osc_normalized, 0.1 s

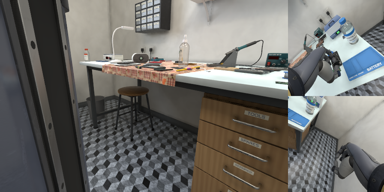R 499 -304 937, 0 0 -100, 94 34 0, 1, tips 17 35 106, 18 60 108, 7 43 74, -10 40 66, -22 39 60. L 534 154 883, 3 3 -100, -83 -56 -4, 5, tips 18 -33 106, 18 -61 109, 7 -45 62, -10 -43 56, -22 -42 51. Base. Camera 2 -142 856, 14 95 -29, 99 -15 0

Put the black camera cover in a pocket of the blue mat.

[0.000, 0.000, 0.000, 0.000, 0.000, 0.000, 0.98, 0.000, 0.000, 0.000, 0.000, 0.000, 0.000, 0.000, 0.000, 0.000, 0.000, 0.000, 0.000, 0.000, 0.000, 0.000, -0.009, -0.010, -0.092, 0.002, 0.001, -0.017, 1.00, 0.000, 0.000, 0.000, 0.000, 0.000, 0.000, 0.000, 0.000, 0.000, 0.000, 0.000, 0.000, 0.000, 0.000, 0.000, 0.000, 0.000, 0.000]
